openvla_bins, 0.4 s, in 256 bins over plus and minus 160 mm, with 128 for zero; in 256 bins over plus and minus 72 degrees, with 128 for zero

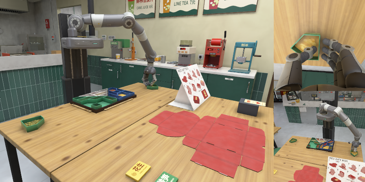R 124 -70 1700, -3 96 28, -83 -18 52, 16, tips 0 -20 175, 30 18 178, 0 19 178, -30 19 178. Base. Camera 448, 2 -96 -28

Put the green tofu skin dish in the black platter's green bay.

128 130 129 128 128 128 24 128 129 128 128 126 128 128 126 128 128 126 128 128 128 128
